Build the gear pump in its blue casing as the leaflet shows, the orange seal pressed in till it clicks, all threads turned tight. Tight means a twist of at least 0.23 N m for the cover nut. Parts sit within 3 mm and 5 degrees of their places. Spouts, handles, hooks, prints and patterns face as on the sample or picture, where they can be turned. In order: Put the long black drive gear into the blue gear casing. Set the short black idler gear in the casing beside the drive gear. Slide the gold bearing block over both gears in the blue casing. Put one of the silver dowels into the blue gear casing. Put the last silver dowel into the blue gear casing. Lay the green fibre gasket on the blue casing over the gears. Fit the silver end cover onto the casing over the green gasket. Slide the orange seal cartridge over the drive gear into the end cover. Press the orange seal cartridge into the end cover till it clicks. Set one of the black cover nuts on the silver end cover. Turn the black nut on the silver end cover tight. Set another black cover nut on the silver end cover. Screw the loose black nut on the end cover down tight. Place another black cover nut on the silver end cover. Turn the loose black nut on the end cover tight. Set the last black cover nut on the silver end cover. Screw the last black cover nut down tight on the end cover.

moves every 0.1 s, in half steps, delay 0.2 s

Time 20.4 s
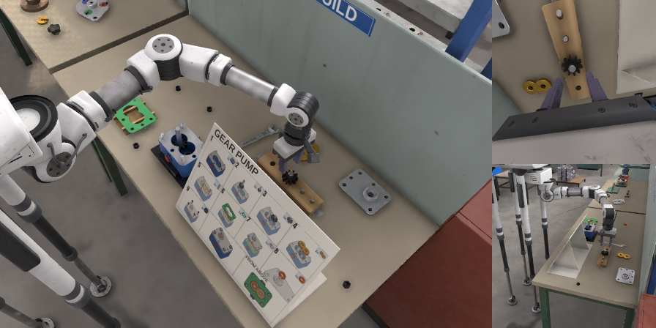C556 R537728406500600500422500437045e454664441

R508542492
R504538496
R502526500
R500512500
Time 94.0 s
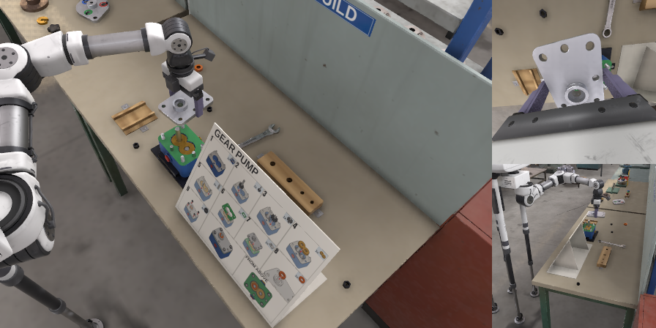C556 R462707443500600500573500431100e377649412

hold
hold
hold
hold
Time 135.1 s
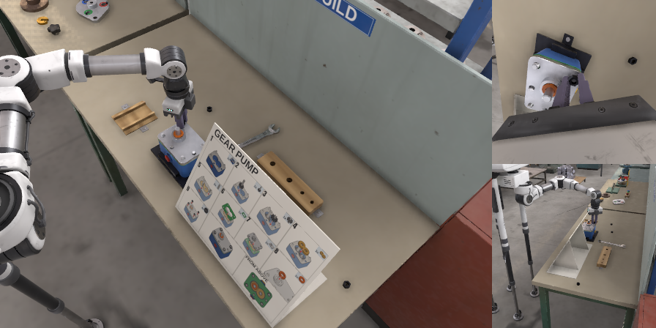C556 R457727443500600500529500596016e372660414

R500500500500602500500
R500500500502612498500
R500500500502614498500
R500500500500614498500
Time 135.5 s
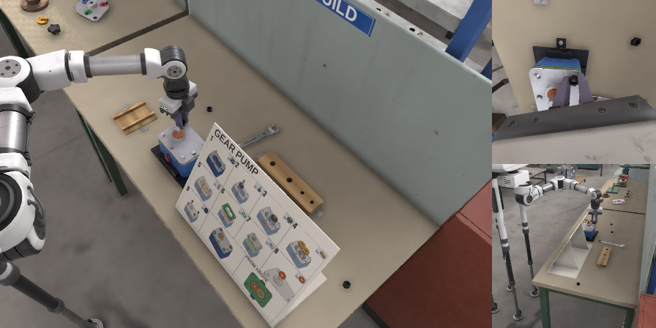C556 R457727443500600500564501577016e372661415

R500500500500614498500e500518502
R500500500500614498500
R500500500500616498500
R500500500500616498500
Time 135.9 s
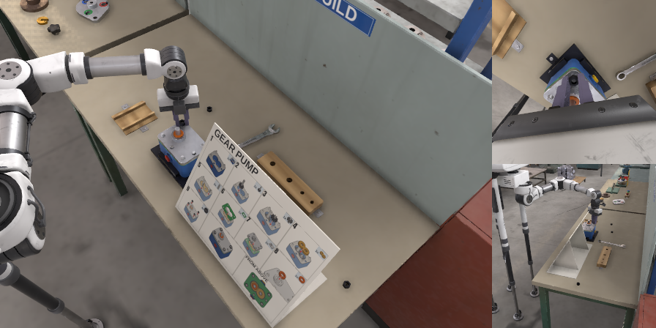C556 R457727443500600500600500508016e372663415

R502500500500614498500
R502500500500614498500
R502500500500614498500
R500500500500616498500
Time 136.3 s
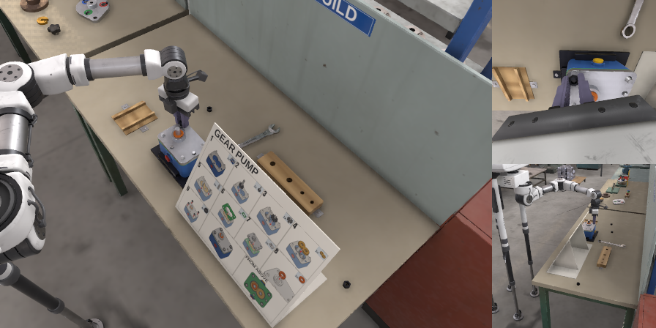C556 R457727443499600500574500433016e372665415

R500500500500616498500
R502500500500614498500
R502500500500614498500
R502500500500614498500
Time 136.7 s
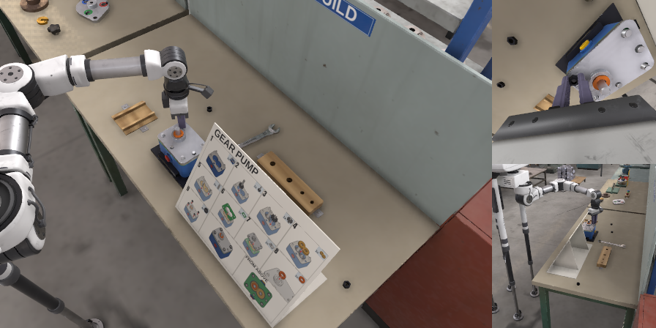C556 R457727443499600500513500401016e372666415

R502500500500616498500
R502500500500616498500
R500500500500614498500
R500500500500614498500
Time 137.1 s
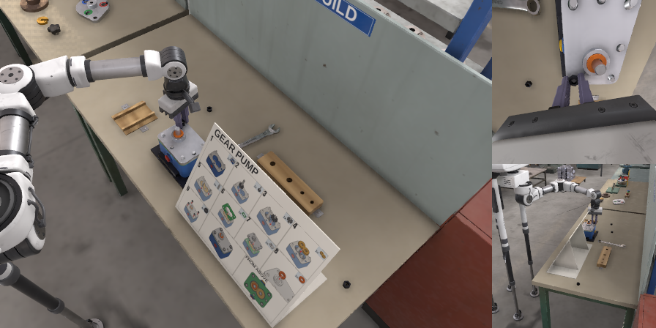C556 R457727443499600500430500428016e372667415

R502500500500614498500
R502500500500614498500e498510500
R502500500500614498500
R500500500500616498500
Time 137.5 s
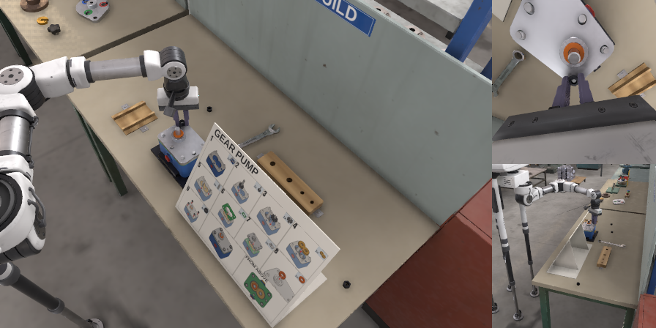C556 R457727443500600500400500501016e372668415

R500500500500592498500
R500500500500548500500
R500500500500514500500
hold
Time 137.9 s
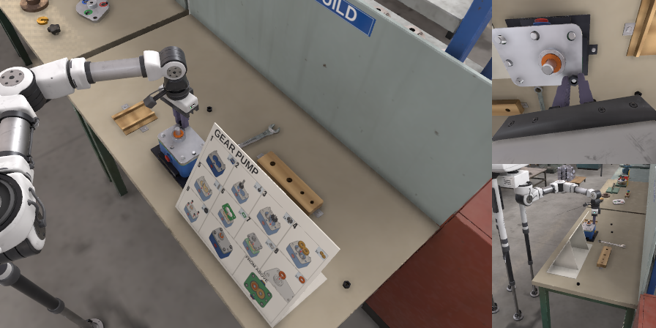C556 R457727443500600500428500569016e372669415

hold
R500500500500500500510
hold
hold
hold
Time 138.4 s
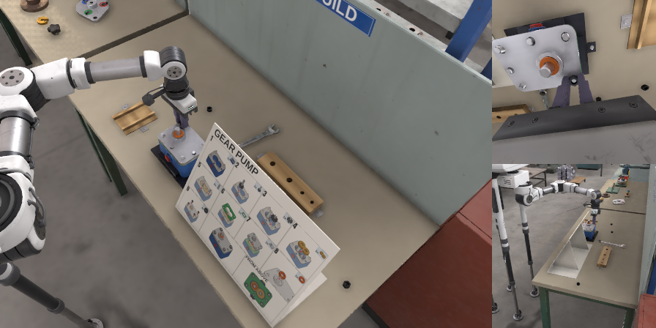C556 R457727443500600500432500574016e372669415

R500500500500476500500
R500500500500432500500
R500500500500398500500
R500498500500388500500e500500500
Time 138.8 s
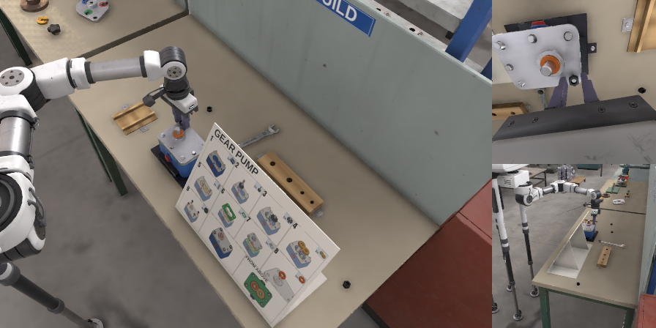C556 R457727443500600500424500566026e372669415

R500500500498386500500
R500500500498386500500
R500500500500384502500
R500500500500386502500
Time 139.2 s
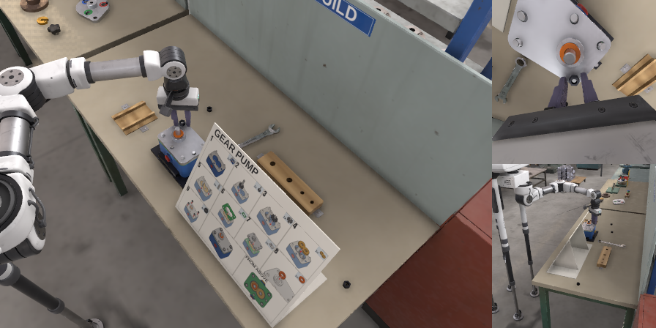C556 R458727443500600500400500493026e372669415

R500500500500386500500e500498500
R500500500500386500500
R500500500500384500500
R500500500500386500500
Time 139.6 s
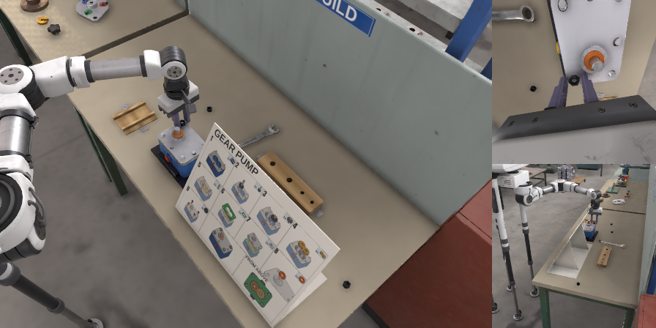C556 R457727443500600500436500423026e372667415

R500500500500386500500
R500500500498386500500e500498500
R500500500498384500500
R500500500500384500500
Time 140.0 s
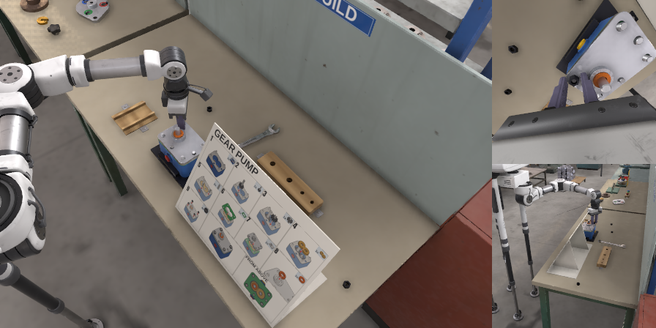C556 R457727443500600500511500401026e372666415

R500500500500386502500
R500500500500386502500e502496500
R500500500500386500500
R500500500500386500500
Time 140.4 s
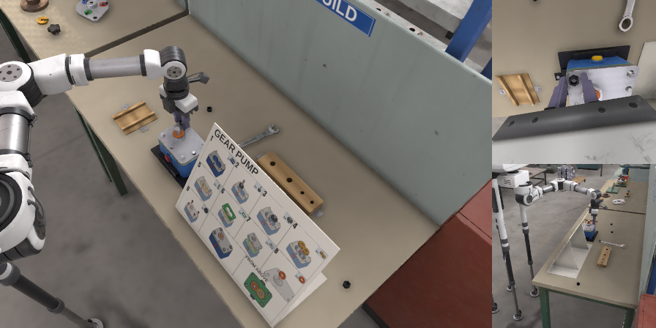C556 R458727443500600500579500439026e372665415

R500500500500386500500
R500500500498386500500
R500500500498386500500e502496500
R500500500500384502500
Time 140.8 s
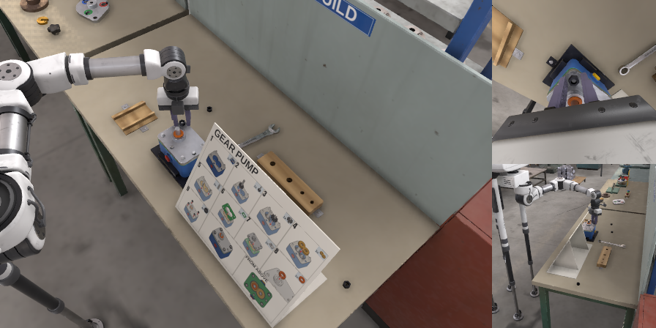C556 R458727443500600500600500505026e372664415

R500500500500384502500
R500500500500386502500
R500500500500410500500
R500500500500452500500
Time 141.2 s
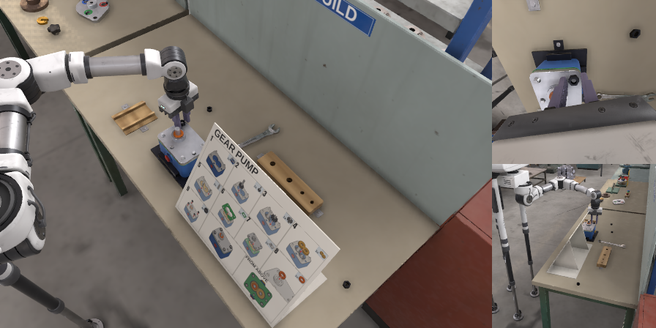C556 R458727443500600500557500582026e372662415

hold
hold
hold
R500500500500500500486
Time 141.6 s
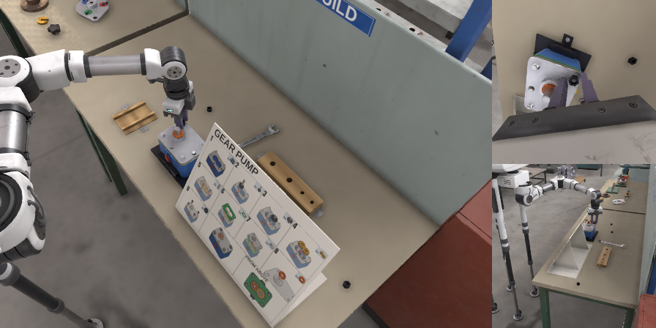C556 R457727443500600500529500596026e372660414

hold
hold
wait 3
R500500500500524500496
R500500500500568500500
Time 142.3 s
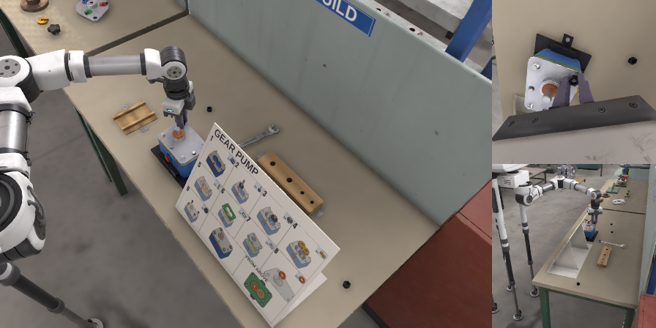C556 R457727443500600500529500596016e372660414

R500500500500602500500
R500500500500612498500e498518502
R500500500500614498500
R500500500500614498500
